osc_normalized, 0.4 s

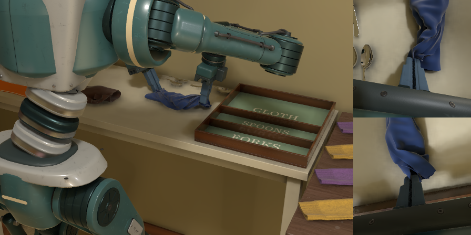R 455 -201 42, 1 17 -99, 100 -7 -1, 2. L 512 -22 19, -5 -47 -88, -92 37 -14, 2. Base. Camera -886 -650 719, 82 33 -46, 38 -93 1

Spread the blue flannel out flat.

[-0.091, 0.066, 0.053, 0.161, 0.003, -0.069, 0.94, -0.002, -0.002, 0.000, 0.000, 0.000, 0.000, 0.94, 0.000, 0.000, 0.000]
